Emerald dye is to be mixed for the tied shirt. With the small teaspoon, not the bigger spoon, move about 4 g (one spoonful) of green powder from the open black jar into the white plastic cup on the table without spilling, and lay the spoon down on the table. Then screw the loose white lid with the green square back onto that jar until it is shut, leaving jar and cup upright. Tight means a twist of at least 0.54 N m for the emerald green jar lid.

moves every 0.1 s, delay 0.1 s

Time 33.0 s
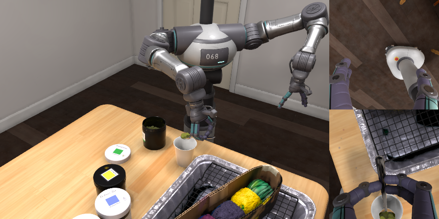C532 R529631415529592473426503433003t500492584i508506585m492505585e492590476 L619647487500600500402500482083t500550596i508451597m492451597e640578532

R494497507492496486500
R494498507490498487500
R494498508488499488500
R493498508488499489500
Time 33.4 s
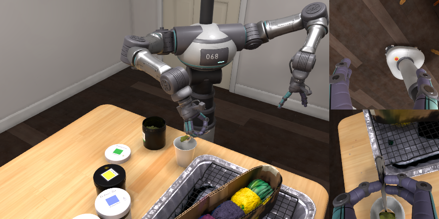C532 R527629418547579462430508429003t500492584i508506585m492505585e477591479 L619647487500600500402500481083t500550596i508451597m492451597e640578532

R493498508488500489500
R493498508487500490500
R493497509487500490500
R493497509488500489500
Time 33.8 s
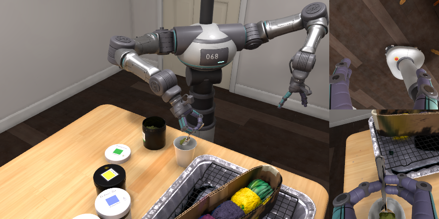C532 R524628421559562449431505428003t500492584i508506585m492505585e465593485 L619646487500600500402500481083t500550596i508451597m492451597e640578532

R493497509488500489500
R493496509488500490500
R494496508490500492500
R496498505494500495500
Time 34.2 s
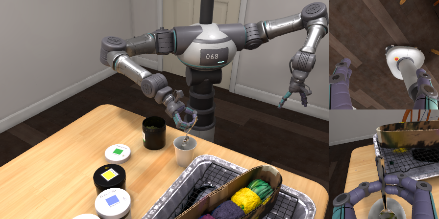C532 R521626425567543439432503427003t500492584i508506585m492505585e457596491 L619646487500600500402500481083t500550596i508451597m492451597e640578532

R499499502
hold
hold
hold
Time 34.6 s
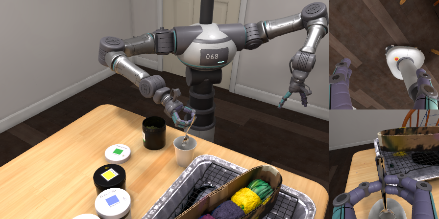C532 R520626426568538438432503427003t500492584i508506585m492505585e455597493 L619646487500600500402500481083t500550596i508451597m492451597e640578532

hold
hold
hold
hold
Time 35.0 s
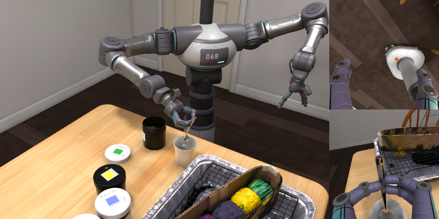C532 R520626426568539438432503427003t500492584i508506585m492505585e455597493 L619646487500600500402500481083t500550596i508451597m492451597e640578532

R500488500
R500477501500499501500
R502476502502498504500
R504482504504496508500
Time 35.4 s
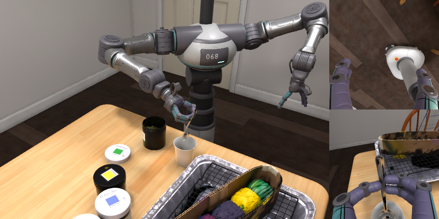C532 R521620426568540438432502426003t500492584i508506585m492505585e455596493 L619646487500600500402500481083t500550596i508451597m492451597e640578532

R507493506505494512500
R508502508507493514500
R509506508508492515500
R509508508508492515500
